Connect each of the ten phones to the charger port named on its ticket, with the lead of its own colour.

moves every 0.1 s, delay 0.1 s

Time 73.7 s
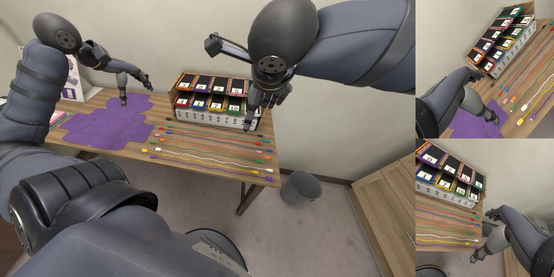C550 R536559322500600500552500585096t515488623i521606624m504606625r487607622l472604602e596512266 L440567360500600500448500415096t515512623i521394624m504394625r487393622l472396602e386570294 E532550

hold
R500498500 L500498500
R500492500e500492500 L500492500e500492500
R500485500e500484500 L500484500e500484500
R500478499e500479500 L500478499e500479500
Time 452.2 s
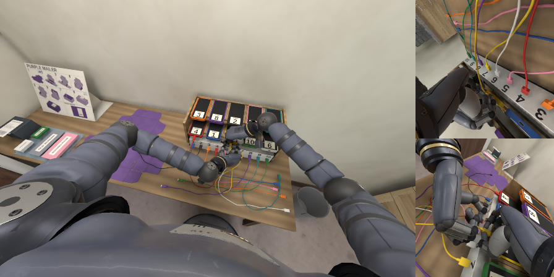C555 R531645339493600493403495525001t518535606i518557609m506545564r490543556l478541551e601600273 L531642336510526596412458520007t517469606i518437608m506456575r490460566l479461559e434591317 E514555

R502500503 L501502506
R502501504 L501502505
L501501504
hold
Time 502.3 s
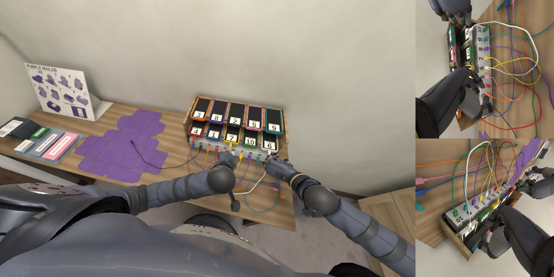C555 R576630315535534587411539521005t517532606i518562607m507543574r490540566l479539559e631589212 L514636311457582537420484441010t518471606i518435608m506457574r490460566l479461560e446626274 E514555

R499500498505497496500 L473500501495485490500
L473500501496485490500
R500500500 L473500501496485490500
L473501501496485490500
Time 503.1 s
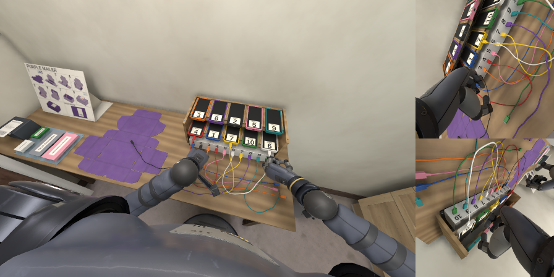C555 R576629315533527590412542520005t517532606i518562607m507543574r490540566l479539559e631590208 L491638310476596510450497413010t518471606i518435608m506457574r490460566l479461560e425626258 E514555

L472518494499487489500
L475523493500489491500
L479526491501490492500
L481527490501492493500
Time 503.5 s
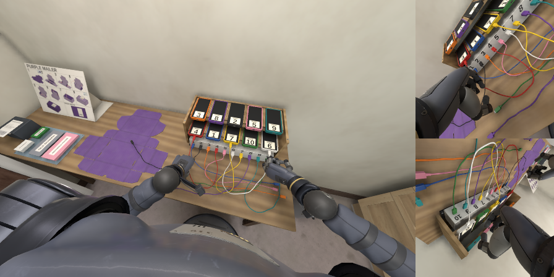C555 R576629315533527590412542520005t517532606i518562607m507543574r490540566l479539559e631590208 L481647307490599506466502406010t518471606i518435608m506457574r490460566l479461560e410620244 E514555

L483528490501493494500
L483528491501493494500
L485526492501493495500
L487521493500495496500
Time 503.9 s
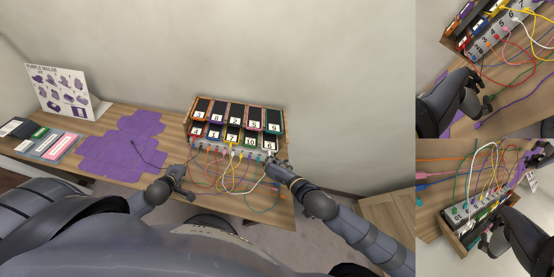C555 R576629315533527590412542520005t517532606i518562607m507543574r490540566l479539559e631590208 L475657303498600506476506403010t518471606i518435608m506457574r490460566l479461560e402612231 E514555

L492513495500497497500
L496505498
hold
hold
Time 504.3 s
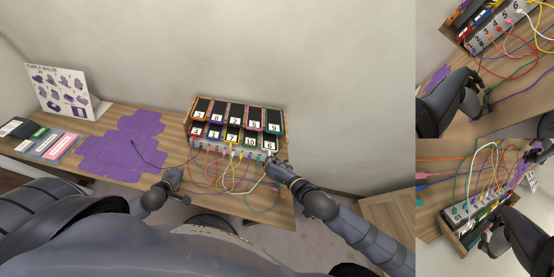C555 R576629315533527590412542520005t517532606i518562607m507543574r490540566l479539559e631590208 L471663301502600507481507402010t518471606i518435608m506457574r490460566l479461560e400608226 E514555

L502504505
L503508509e504506510
L503512510
L501515509500500501500
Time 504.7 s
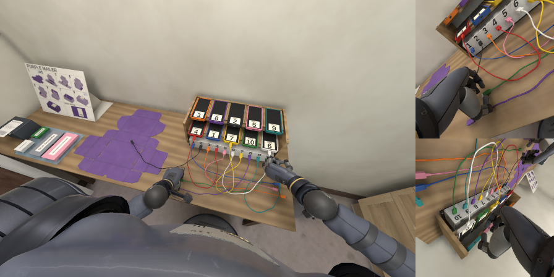C555 R576629315533527590412542520005t517532606i518562607m507543574r490540566l479539559e631590208 L472666303502600507481507402010t518471606i518435608m506457574r490460566l479461560e401610228 E514555

L501513505
L501509502
L500508500
L500507500
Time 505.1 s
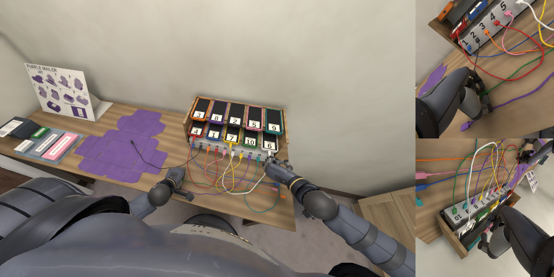C555 R576629315533527590412542520005t517532606i518562607m507543574r490540566l479539559e631590208 L472671305501600507481507402010t518471606i518435608m506457574r490460566l479461560e403612229 E514555

hold
L500503500t500500501
hold
L499503500
Lt500497501i500504500
Lt500496501i500505500
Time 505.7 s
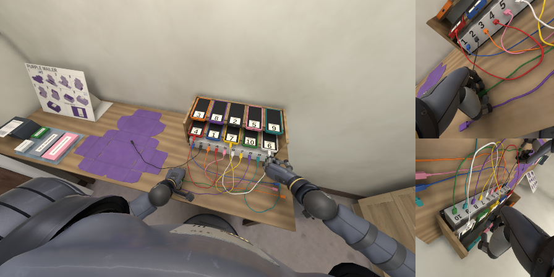C555 R576629315533527590412542520005t517532606i518562607m507543574r490540566l479539559e631590209 L472672305501600507481507402009t517470606i518436608m506457574r490460566l479461560e403612229 E514555

Lt500496501i500505500
Li501505500
Li501505500
Lt501497500i501505500
